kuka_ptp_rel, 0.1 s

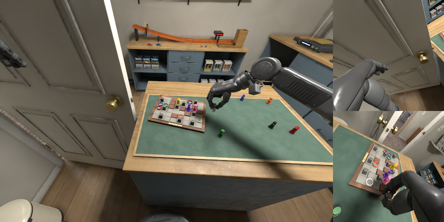R joints 88 66 -74 97 104 -66 -26, 503 -289 957, 0 0 -100, 58 81 0, 5, tips 15 36 124, 25 57 126, 6 55 125, -10 40 59, -21 40 54. L joints 119 65 -65 107 -92 104 -140, 427 323 1190, 0 0 -100, -100 0 0, 96, tips 15 12 123, 21 -106 124, 4 -106 125, -13 -107 122, -28 -104 102. Torso joints 239. Base. Camera 121 -12 1330, 71 -10 -70, -13 -99 1

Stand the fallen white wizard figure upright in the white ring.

R: PTP_REL {A1 0.75, A2 -1.03, A3 -2.02, A4 1.60, A5 -0.34, A6 1.45, A7 0.70}
R: GRIP(0.0)
